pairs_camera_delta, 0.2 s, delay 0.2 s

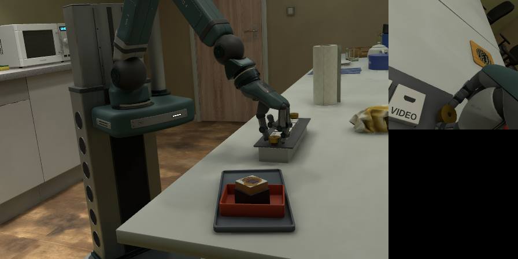R 191 17 939, 7 97 25, 71 12 -69, 16, tips 17 26 124, 15 69 125, 7 44 70. Base. Camera 318, -8 -97 -24

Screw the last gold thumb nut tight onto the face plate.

position x=+0 y=+0 z=+0 grip=-9 thumb thumb_x=-19 thumb_y=+7 thumb_z=+0 index index_x=+17 index_y=-7 index_z=+0 middle middle_x=+0 middle_y=+0 middle_z=+0 | base forward=+0 left=+0 turn_left=+0.0
